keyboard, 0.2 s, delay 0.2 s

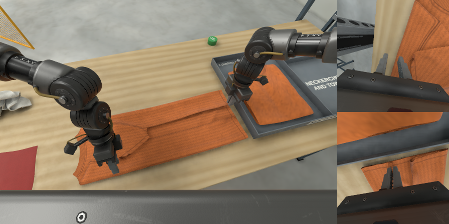R 273 593 423, 0 100 0, 28 0 -96, 4. L -175 555 139, 11 91 -39, -25 40 88, 28. Base. Head 0 58. Camera 645, 0 85 53, 100 0 0

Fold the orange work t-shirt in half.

R> d1 r6 s1 z3
